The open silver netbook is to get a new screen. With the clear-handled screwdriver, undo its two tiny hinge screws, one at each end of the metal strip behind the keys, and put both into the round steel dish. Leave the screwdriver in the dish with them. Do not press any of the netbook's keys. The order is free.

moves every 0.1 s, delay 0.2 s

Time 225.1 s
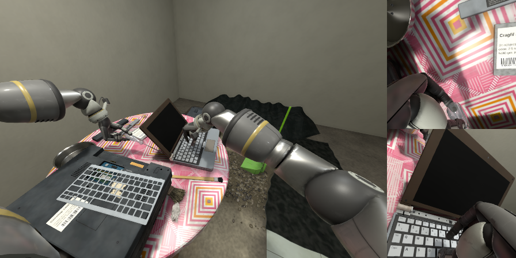C538 R495594353500600500429500570007t513525605i513553606m506537562r492534555l482533550e563555278 L430590356588546506543415530007t513475604i513449605m505462552r491464547l482465543e384520289

hold
L505506499501497499500
L510508498503495498500
L511505497
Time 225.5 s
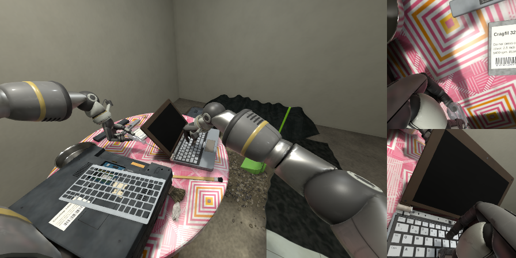C538 R496595353500600500429500570007t513525605i513553606m506537562r492534555l482533550e563555278 L431592358589545507541414529007t513475604i513449605m505462552r491464547l482465543e384521289

L510503498
L508504499
L506503498
L504501499
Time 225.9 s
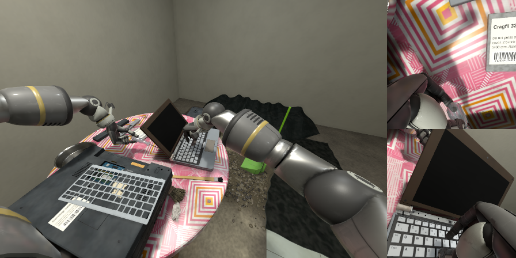C538 R496594353500600500429500570007t513525605i513553606m506537562r492534555l482533550e563555278 L436594357589543511539413529007t513475604i513449605m505462552r491464547l482465543e384522289

hold
hold
hold
L500499499
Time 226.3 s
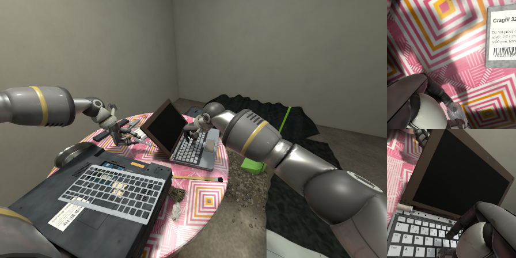C538 R496594353500600500429500570007t513525605i513553606m506537562r492534555l482533550e563555278 L437595356589543511539412529007t513475604i513449605m505462552r491464547l482465543e384521290

L501500498
L501501497
L500502498
L500501499
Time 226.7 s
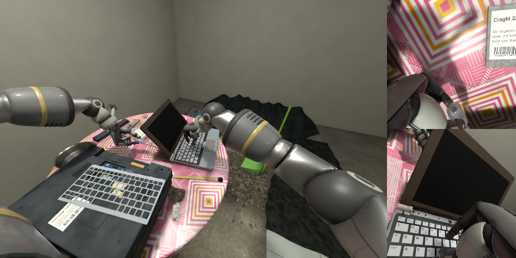C538 R496594353500600500429500570007t513525605i513553606m506537562r492534555l482533550e563555278 L437595356589543511539412529007t513475604i513449605m505462552r491464547l482465543e384522289

hold
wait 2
L501501500
L502501500
L502500499
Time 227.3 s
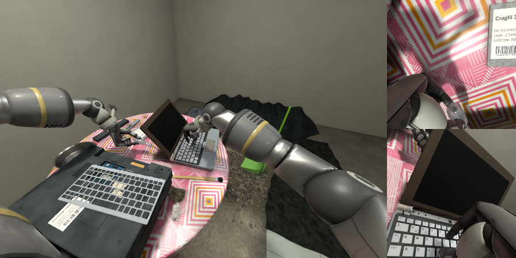C538 R496594353500600500429500570007t513525605i513553606m506537562r492534555l482533550e563555278 L437595355589543511539412529007t513475604i513449605m505462552r491464547l482465543e384522289

L502500499
L502500500
hold
hold
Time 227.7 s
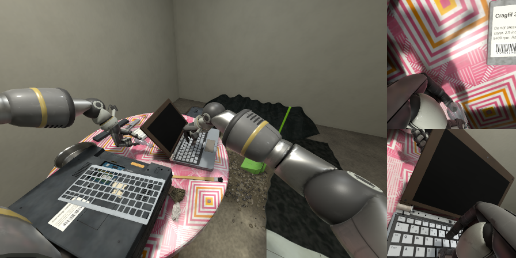C538 R496594353500600500429500570007t513525605i513553606m506537562r492534555l482533550e563555278 L438595355589543511539412529007t513475604i513449605m505462552r491464547l482465543e384522289

hold
L499500501
L500500502
hold
L501499502
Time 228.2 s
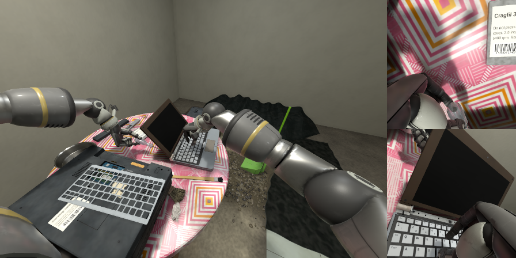C538 R496594353500600500429500570007t513525605i513553606m506537562r492534555l482533550e563555278 L438595356589543511539412529007t513475604i513449605m505462552r491464547l482465543e384521290

hold
L500499501
hold
L500499500
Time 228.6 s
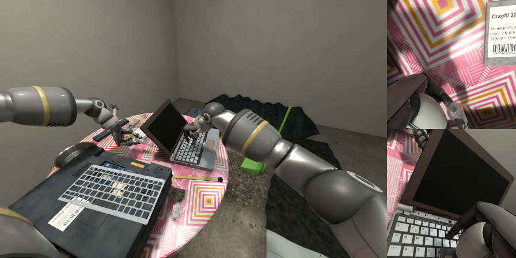C538 R496594353500600500429500570007t513525605i513553606m506537562r492534555l482533550e563555278 L439595356589543511539412529007t513475604i513449605m505462552r491464547l482465543e385521290

L500499500
L500499500
L500498500
hold
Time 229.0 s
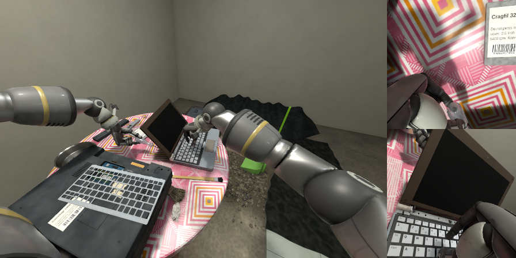C538 R496594353500600500429500570007t513525605i513553606m506537562r492534555l482533550e563555278 L439595356589543511539412529007t513475604i513449605m505462552r491464547l482465543e385521290

hold
hold
hold
L499500500
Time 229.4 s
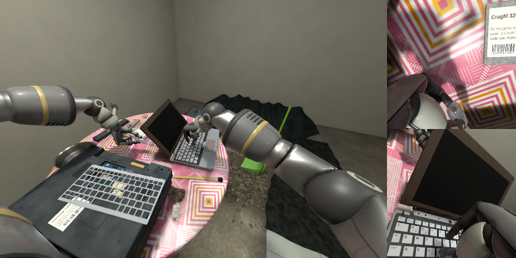C538 R496594353500600500429500570007t513525605i513553606m506537562r492534555l482533550e563555278 L439594356589543511539412529007t513475604i513449605m505462552r491464547l482465543e385521290

L498501500
L498502502500502499500
L499503504499504498500
L500504507499505498500
L502505508499506498500
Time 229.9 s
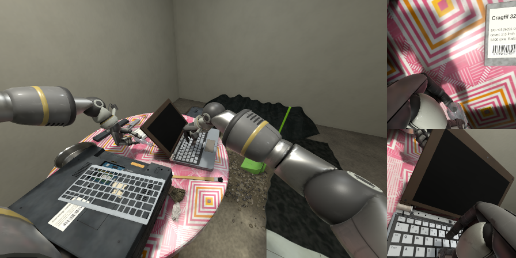C538 R496594353500600500429500570007t513525605i513553606m506537562r492534555l482533550e563555278 L438595357590542509539412528007t513475604i513449605m505462552r491464547l482465543e386521292

L503503505
L502502501
L502500499
L502500499
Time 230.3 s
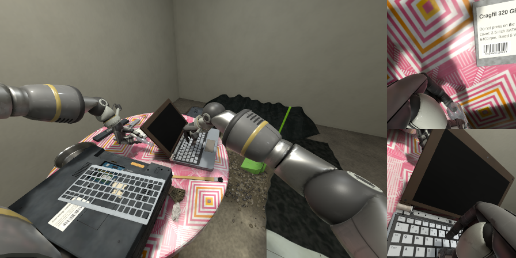C538 R496594353500600500429500570007t513525605i513553606m506537562r492534555l482533550e563555278 L439597359591541503538412527007t513475604i513449605m505462552r491464547l482465543e390520296

L502500499
L502500499500501500500
L502500500
L502500500
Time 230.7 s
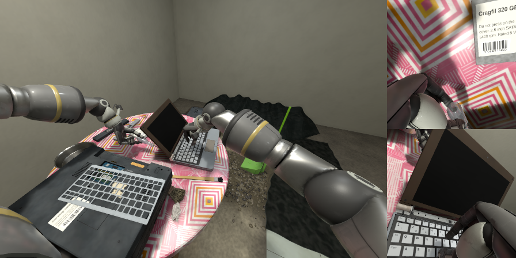C538 R496594353500600500429500570007t513525605i513553606m506537562r492534555l482533550e563555278 L440597359591541503538412527007t513475604i513449605m505462552r491464547l482465543e390520296

hold
hold
hold
L500499500
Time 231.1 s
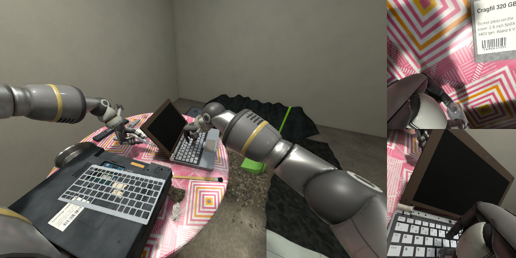C538 R496594353500600500429500570007t513525605i513553606m506537562r492534555l482533550e563555278 L440597358591540502539412526007t513475604i513449605m505462552r491464547l482465543e390520296

L500498501
L502498507500505499500
L505500512500509499500
L506502508500507500500
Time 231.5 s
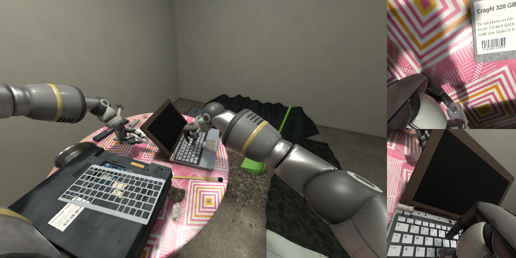C538 R496594353500600500429500570007t513525605i513553606m506537562r492534555l482533550e563555278 L441596360592540499539411525007t513475604i513449605m505462552r491464547l482465543e392519298

L504501502
L503499499
L503500499
L502502499
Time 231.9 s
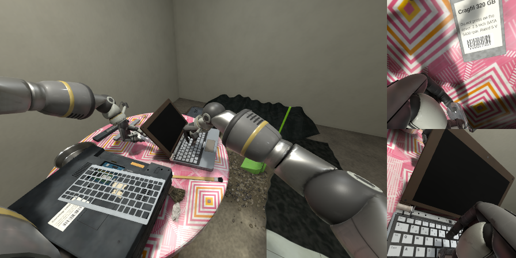C538 R496594353500600500429500570007t513525605i513553606m506537562r492534555l482533550e563555278 L443596362591540494540411522007t513475604i513449605m505462552r491464547l482465543e395519301

hold
hold
hold
L496500491500493500500
L493500482500486500500
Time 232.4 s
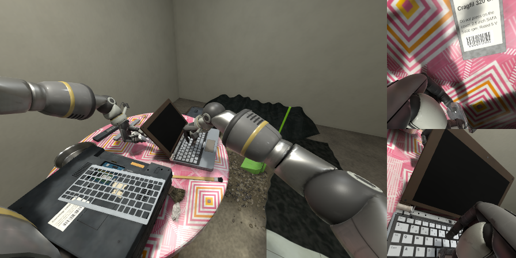C538 R496594353500600500429500570007t513525605i513553606m506537562r492534555l482533550e563555278 L443597361591540494540411523007t513475604i513449605m505462552r491464547l482465543e395519301

L494500480500485499500
L497500484500487499500
L498501489500491500500
L499500494500494500500
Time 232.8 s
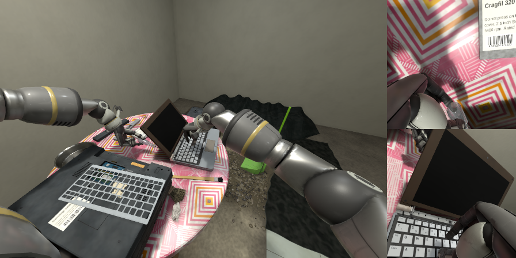C538 R496594353500600500429500570007t513525605i513553606m506537562r492534555l482533550e563555278 L441597355591539511535411530007t513475604i513449605m505462552r491464547l482465543e384523289

L500500497499496500500
L500500499499497500500
L500500500500498500500
L500500500500498500500t502476490
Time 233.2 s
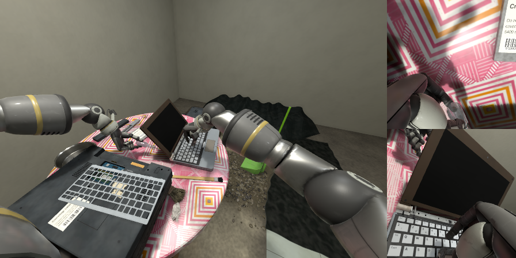C538 R496594353500600500429500570007t513525605i513553606m506537562r492534555l482533550e563555278 L440597353590540519532411533007t513475604i513449605m505462552r491464547l482465543e381525285

hold
L500500500500499500500
hold
hold
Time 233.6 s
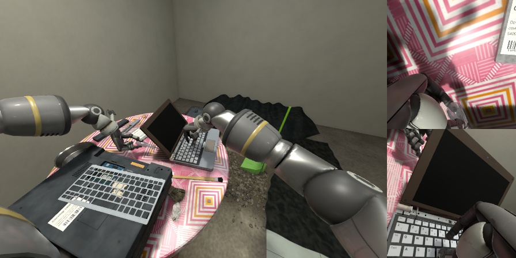C538 R496594353500600500429500570007t513525605i513553606m506537562r492534555l482533550e563555278 L440597353589540521531411534007t513475604i513449605m505462552r491464547l482465543e381526285

L498500500
L497499500
L498499499495498501500
L499499498489497502500
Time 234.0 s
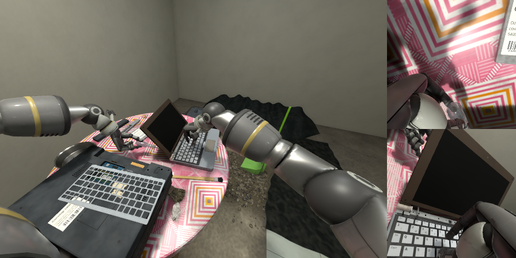C538 R496594353500600500429500570007t513525605i513553606m506537562r492534555l482533550e563555278 L440597353589540522531411534007t513475604i513449605m505462552r491464547l482465543e380526284

L500499498487498502500
L501499498489498501500
L502500498494499501500
L503500499
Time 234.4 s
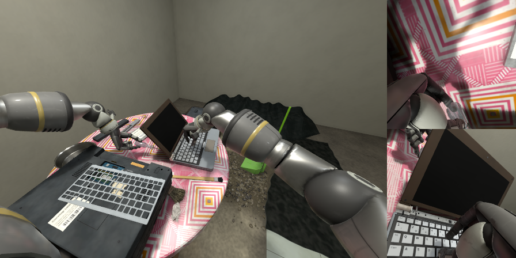C538 R496594353500600500429500570007t513525605i513553606m506537562r492534555l482533550e563555278 L440597352588544518532418548007t513475604i513449605m505462552r491464547l482465543e384521289

L503500499
L502500499
L501500500
hold
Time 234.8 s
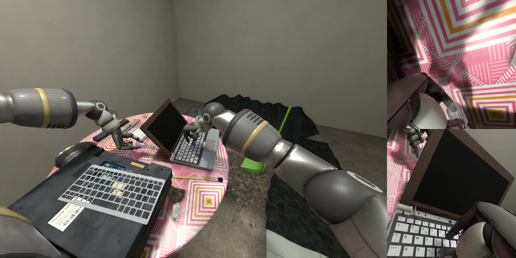C538 R496594353500600500429500570007t513525605i513553606m506537562r492534555l482533550e563555278 L441597351587546517532420551007t513475604i513449605m505462552r491464547l482465543e385521290

hold
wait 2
L501500501
L501500502
L501500502
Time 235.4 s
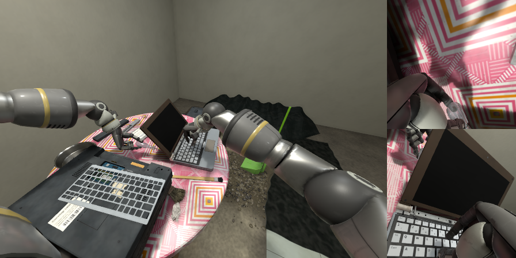C538 R496594353500600500429500570007t513525605i513553606m506537562r492534555l482533550e563555278 L441597351587546517532420551007t513475604i513449605m505462552r491464547l482465543e385520291

L500500502
L500500502
L501500502
L501500503
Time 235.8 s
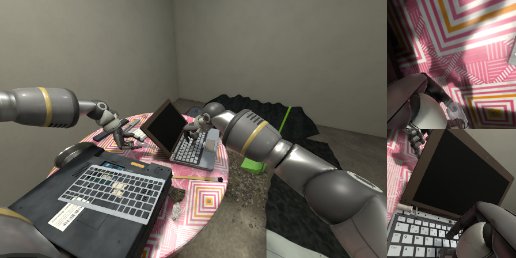C538 R496594353500600500429500570007t513525605i513553606m506537562r492534555l482533550e563555278 L441597352587546517532420551007t513475604i513449605m505462552r491464547l482465543e386520292

hold
L500500502
hold
hold
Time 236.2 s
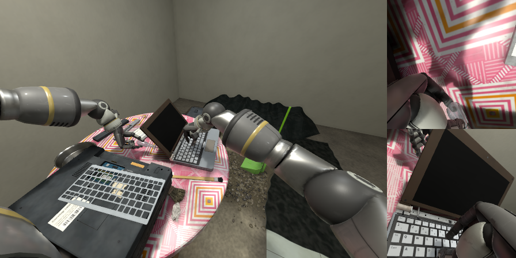C538 R496594353500600500429500570007t513525605i513553606m506537562r492534555l482533550e563555278 L441597353587546517532420551007t513475604i513449605m505462552r491464547l482465543e387519293

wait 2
L500500501
L500500502
L500500502
L500500502
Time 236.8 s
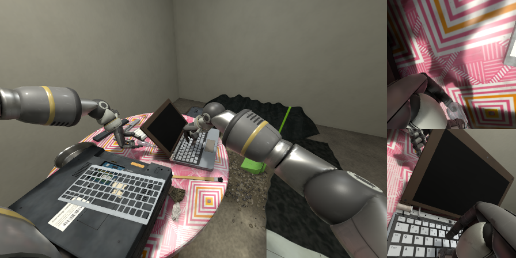C538 R496594353500600500429500570007t513525605i513553606m506537562r492534555l482533550e563555278 L441597354587546517532420551007t513475604i513449605m505462552r491464547l482465543e387519293

L500500502
L500500502
hold
hold
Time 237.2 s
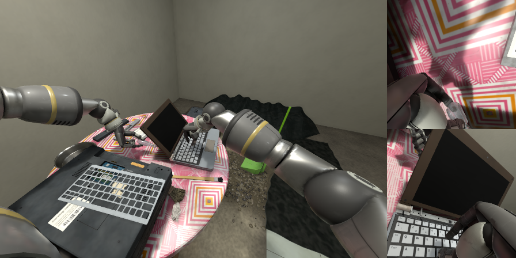C538 R496594353500600500429500570007t513525605i513553606m506537562r492534555l482533550e563555278 L441597355587546517532420551007t513475604i513449605m505462552r491464547l482465543e388519294

hold
L500500499493497500500
L499500498487495500500
L499500497485494501500
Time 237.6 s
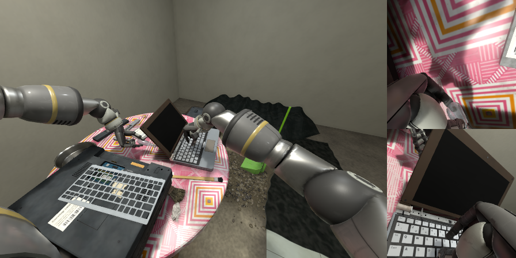C538 R496594353500600500429500570007t513525605i513553606m506537562r492534555l482533550e563555278 L441597355587546517531421552007t513475604i513449605m505462552r491464547l482465543e389518295

L500500496485494501500
L500500496485494501500
L499500496486494501500e505504505
L499500494487492500500e500506501
